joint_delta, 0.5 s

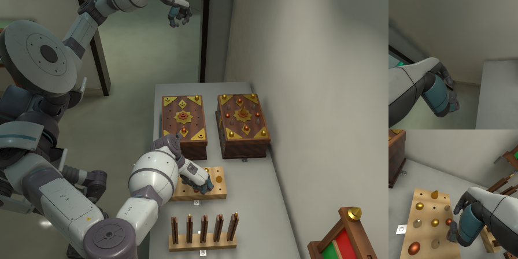R joints 143 48 -117 130 -125 86 -65, 659 -179 71, 1 0 -100, 87 -50 1, 13, tips 24 35 133, 26 81 135, 8 54 93. L joints 151 83 -83 112 70 -103 60, 622 557 376, -1 0 -100, -77 -64 1, 10, tips 24 -37 133, 26 -79 135, 9 -54 93. Torso joints 290. Base. Camera 587 -807 1130, 6 66 -74, 100 -6 2

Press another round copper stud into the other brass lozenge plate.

R475495491496472494514499t500500500i500500500m500500500 L500500500500500500500501t500501500i500500500m500500500 B500500500
